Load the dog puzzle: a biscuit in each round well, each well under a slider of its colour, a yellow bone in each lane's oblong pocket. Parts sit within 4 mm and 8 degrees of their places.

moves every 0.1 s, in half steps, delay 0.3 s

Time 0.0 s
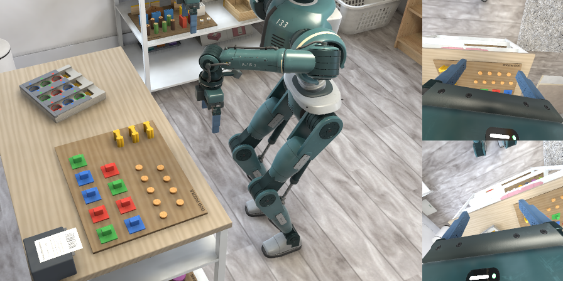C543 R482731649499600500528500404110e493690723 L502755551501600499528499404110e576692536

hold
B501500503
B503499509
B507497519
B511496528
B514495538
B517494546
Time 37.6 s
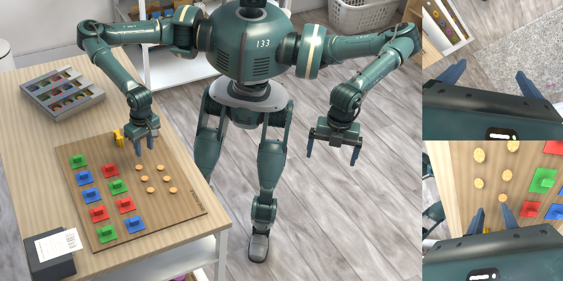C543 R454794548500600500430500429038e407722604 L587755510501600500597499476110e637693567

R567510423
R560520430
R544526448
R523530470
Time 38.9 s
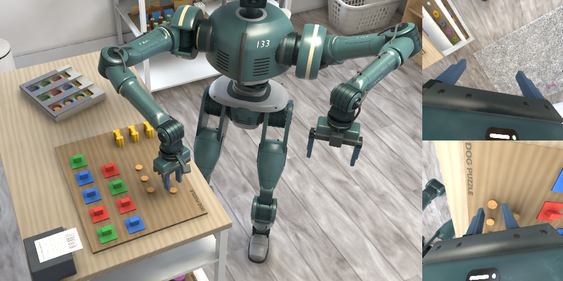C543 R476801523500600500430500428038e428726578 L587755510501600500597499476110e637692567

R499514501
R500506500
R500502500
hold
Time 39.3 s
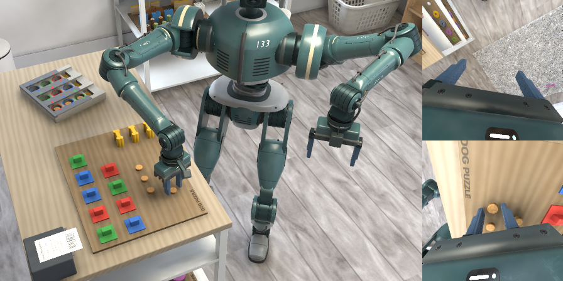C543 R476807523499600499430499428032e429728577 L587755510501600500597499476110e637692567

hold
R500502500500500500497
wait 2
R499480501
R495456506
R477436519
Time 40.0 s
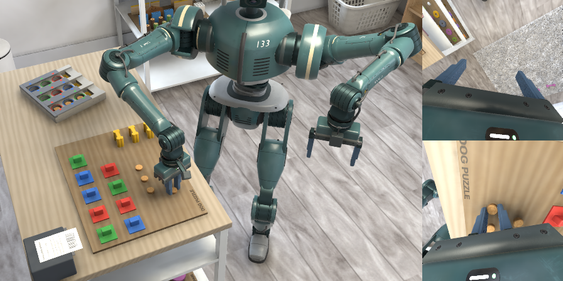C543 R476808523499600499430499428023e429729577 L587755510501600500597499476110e637692567

R456434535
R435452552
R426474565
R419490569e439494583
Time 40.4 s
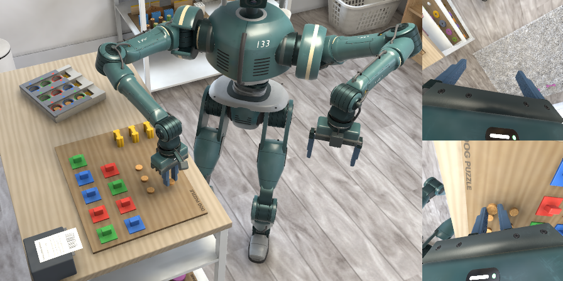C543 R471796527499600499430499428023e423723583 L587755510501600500597499476110e637692566

R419496569e444496590
R419500569
R417500571
R417500571
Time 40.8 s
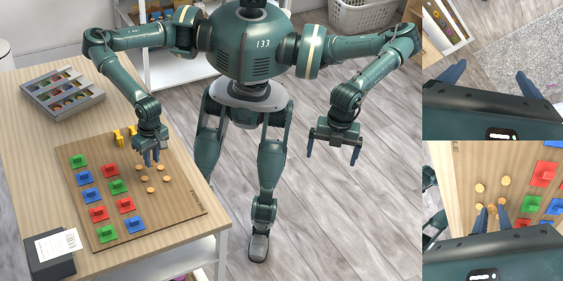C543 R454792541499600499430499428023e409721601 L587755510501600500597499476110e637692567

R417500571
R417500571
R417500571
R417500571
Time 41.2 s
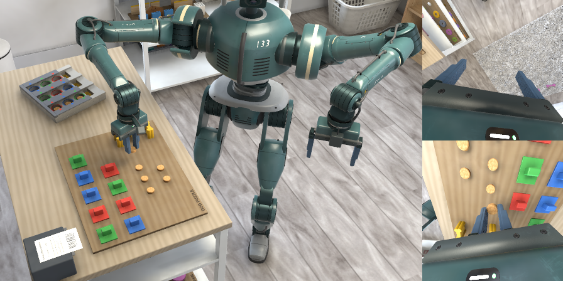C543 R436792556500600499430499428023e401725623 L587755510501600500597499476110e637692566

R419500569
R419500572503502500500
R417500571
R417500571
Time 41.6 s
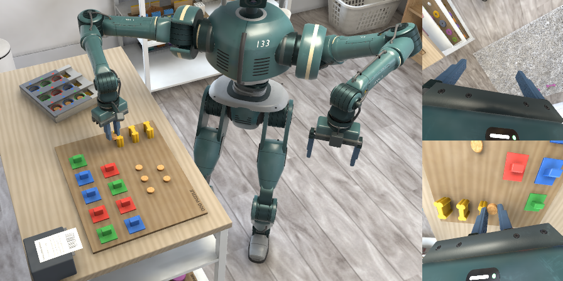C543 R418792571500600499430499428023e399731645 L587755510501600500597499476110e637692566

R419500569e522532570
R420500571e523532563
R420500571e524530556
R419500569e523522546
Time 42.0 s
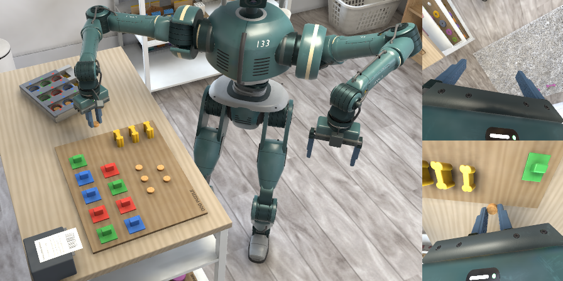C543 R400792586500600499430500429023e403737662 L587755510501600500597499476110e637693567

R419500569e520514538
R417500571e517512529
R419500572e515510525
R419500569501500501500e509508514
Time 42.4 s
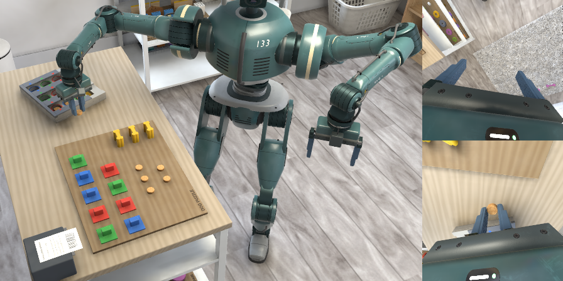C543 R383792601500600499430499429023e408742673 L587755510501600500597499476110e637692566

R419500569e506506508
R419502569
R420506571
R427516563
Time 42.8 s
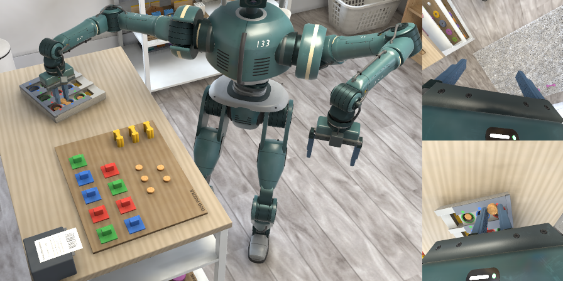C543 R365793616500600500430500429023e410744677 L587755510501600500597499476110e637692567

R438524552
R460528531501500501500e493502488
R481528515
R493518504
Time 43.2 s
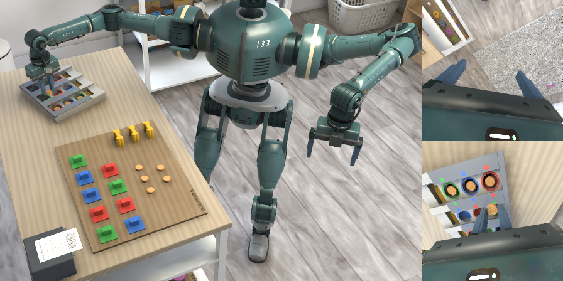C543 R350796629500600499430500429023e409743676 L587755510501600500597499476110e637692567

hold
hold
hold
hold
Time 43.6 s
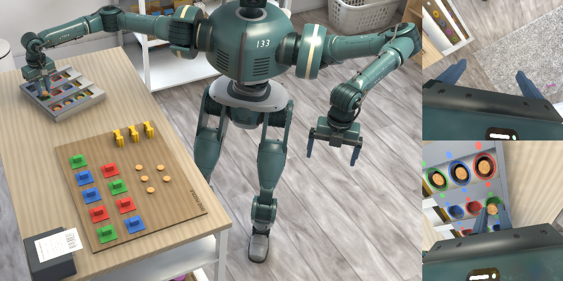C543 R347800631500600500430500429023e409743675 L587755510501600500597499476110e637692566

hold
R500500497
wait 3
R499512499499500499500
R499524499497500500500
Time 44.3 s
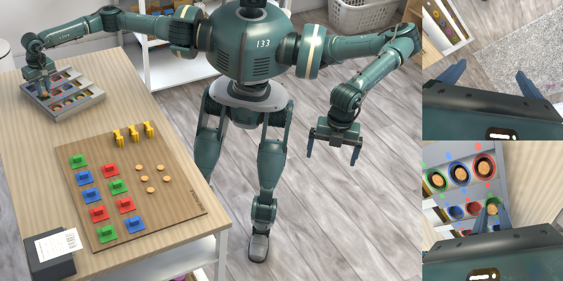C543 R347800631500600500430500429023e409743675 L587755510501600500597499476110e637692566

R499526499
R500520500
R500512500
hold
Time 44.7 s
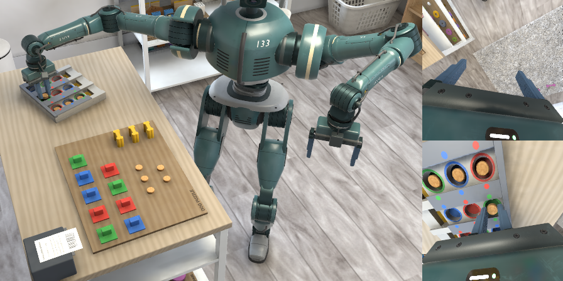C543 R347804631500600499430499429023e409743675 L587755510501600500597499476110e637692566

hold
R500500500500500500505
hold
hold
hold
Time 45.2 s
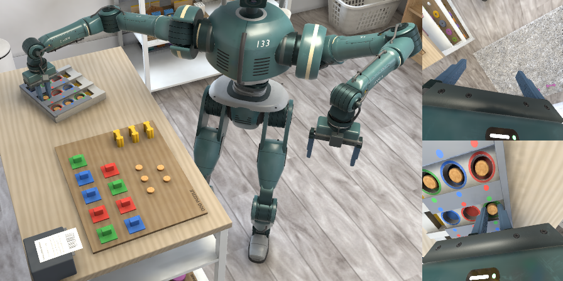C543 R347805631500600499430499429023e409743675 L587755510501600500597499476110e637692566

R500496500
R501478499
R507458493
R529450469e503502506
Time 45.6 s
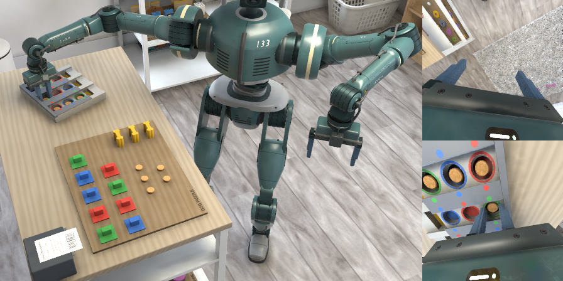C543 R347805631500600499430499429028e409743675 L587755510501600500597499476110e637692566

R553456443500500500510e503504506
R571472427e501504501
R578488422e497500494
R581498419e493496488
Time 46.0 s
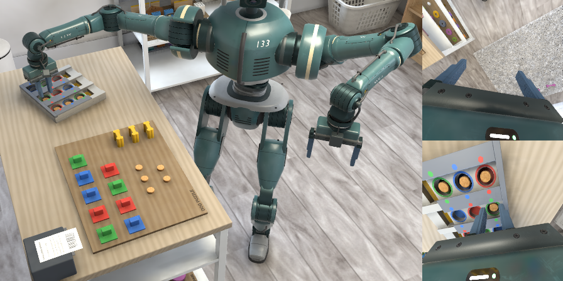C543 R353795624499600499430499429030e409743676 L587755510501600500597499476110e637693567

R581502419e489496482
R581500419
R581500419
R582502418
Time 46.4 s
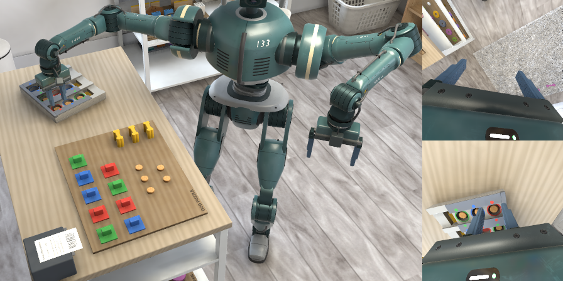C543 R370794608499600499430499429038e408743674 L587755510501600500597499476110e637692566

R579502418
R579500418
R581500419
R581502419
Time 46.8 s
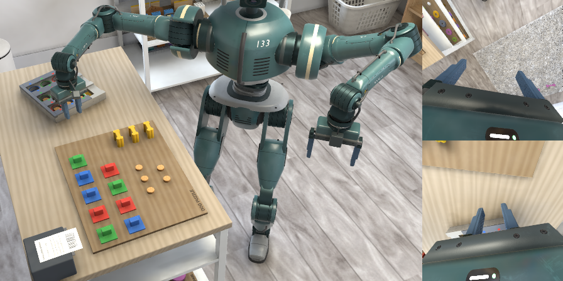C543 R387794591499600499430499429038e404738665 L587755510501600500597499476110e637692566

R579500421
R578500420
R579500418e495464405
R581500419
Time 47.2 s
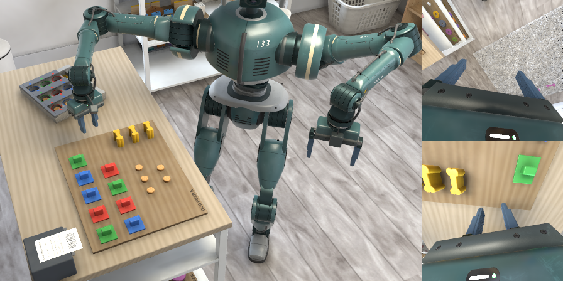C543 R405794574500600500430499429038e400732649 L587755510501600500597499476110e637692566

R581498419
R581500419
R578500420499498499500
R581500419
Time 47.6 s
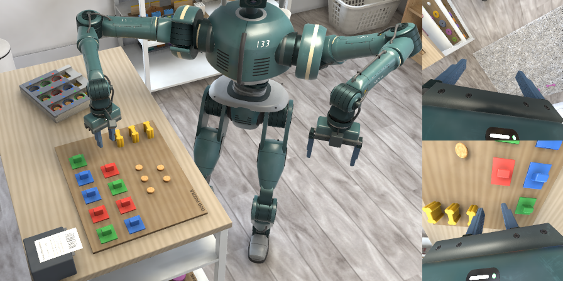C543 R422794557499600500429499429038e400725628 L587755510501600500597499476110e637692567

R579500421
R581502419500500500500e548488402
R578506422e554492408
R571516430e554500419
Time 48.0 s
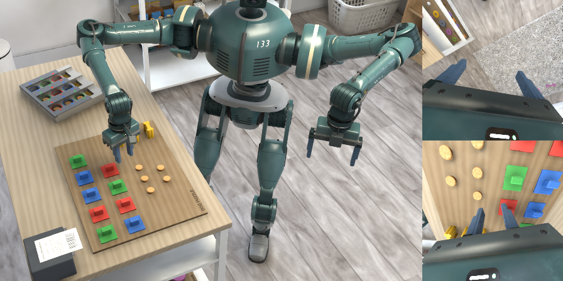C543 R440794540500600500430500429038e407722606 L587755510501600500597499476110e637692567

R562526440
R540532460
R518530481
R503518494
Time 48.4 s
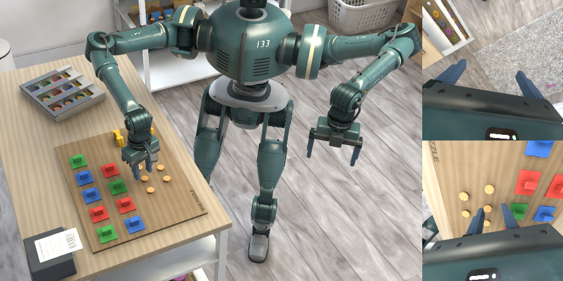C543 R455797525500600500430500429038e418722587 L587755510501600500597499476110e637692567

R501506499
hold
hold
hold
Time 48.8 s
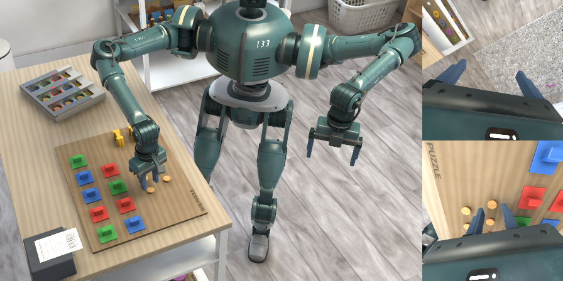C543 R458801522500600500430500429038e421725584 L587755510501600500597499476110e637692567

hold
R499500501
hold
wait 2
R501516501
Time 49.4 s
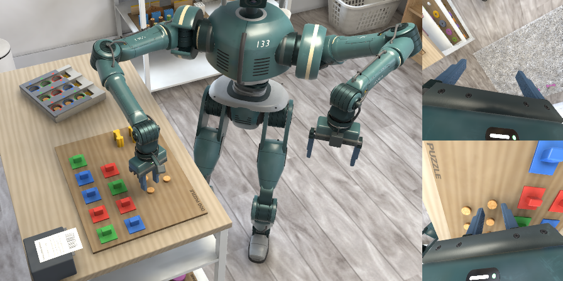C543 R458801523500600500430499429038e421725585 L587755510501600500597499476110e637692566

R501532501
R500532500
R500520500499498499483
R500512500
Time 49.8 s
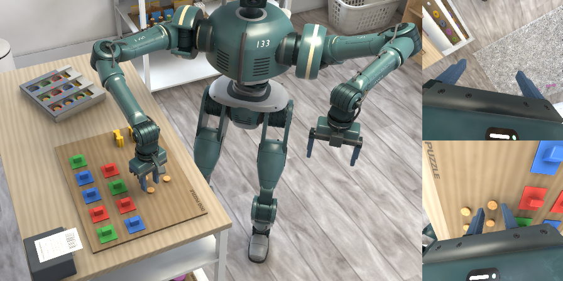C543 R458805523500600500430500429038e421726584 L587755510501600500597499476110e637692567

R500506500500500500500
R500502500
hold
hold
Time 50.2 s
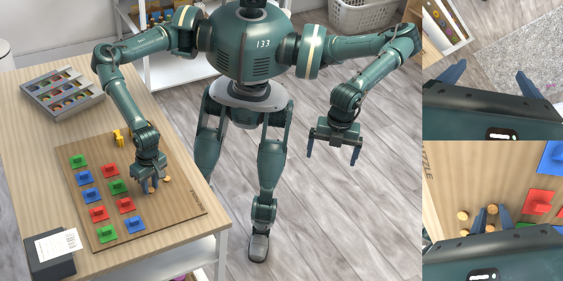C543 R458807523500600499430500428023e421728584 L587755510501600500597499476110e637692566

R500500500500500500497
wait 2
R499480501
R495456506
R480436522
R463434542
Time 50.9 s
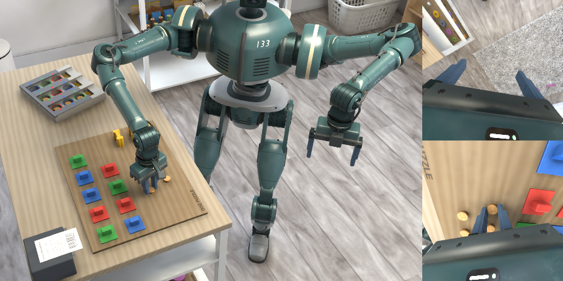C543 R457805523500600499430500428023e421727584 L587755510501600500597499476110e637692567

R445450561
R436474574
R430490580e451494591
R430496580
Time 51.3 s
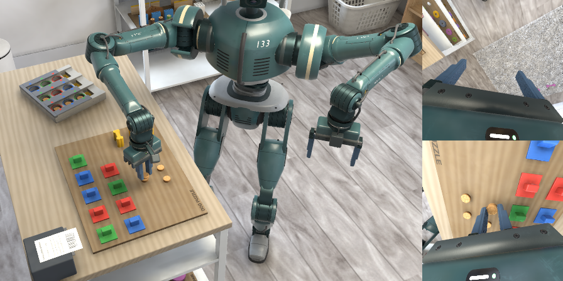C543 R450794531500600499430499428023e413721595 L587755510501600500597499476110e637692566

R432500581
R431500583501502501500
R429500582
R430500580
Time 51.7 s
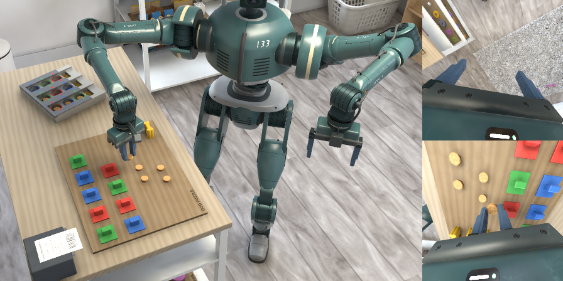C543 R435792548500600499430499428023e403722615 L587755510501600500597499476110e637693567

R429500582
R431500583
R432500581
R429500582
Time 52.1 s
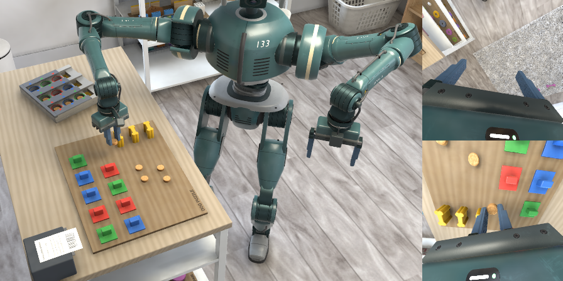C543 R420792566500600499430499429023e399728638 L587755510501600500597499476110e637693567

R429500582
R431500583
R432500581e529538571
R432500581e532538565
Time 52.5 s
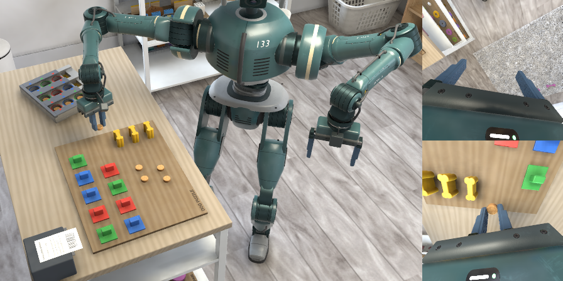C543 R405792583500600499430499429023e402736659 L587755510501600500597499476110e637693567

R430500580e532530557
R431500583503502500500e530526547
R431500583
R430500580
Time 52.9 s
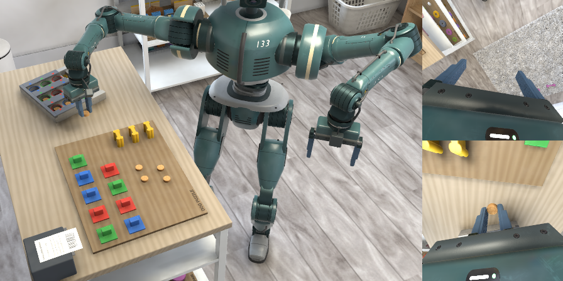C543 R390792600500600499430499429023e408744674 L587755510501600500597499476110e637692567

R430500580e521510528
R432500581e518510522
R432502581e515504519
R433506580e507502510
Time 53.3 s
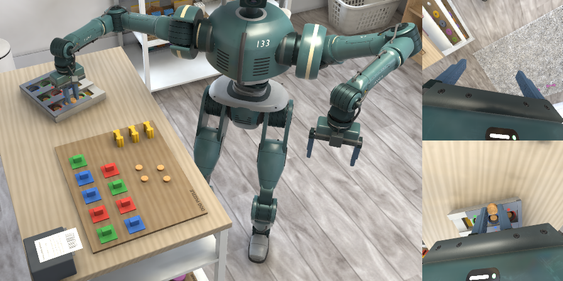C543 R375792617500600499430500429023e414747682 L587755510501600500597499476110e637692566

R439514571
R447524563501500501500
R465530541
R482528519
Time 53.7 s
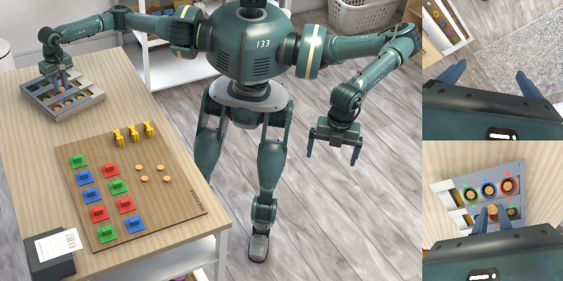C543 R360794634501600499430500429023e416748685 L587755510501600500597499476110e637692567

R495518506
hold
hold
hold
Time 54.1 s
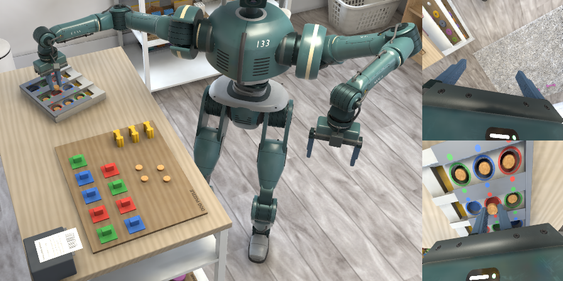C543 R355799640500600500430500429023e416747685 L587755510501600500597499476110e637692567

hold
hold
R500500497
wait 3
R500512500
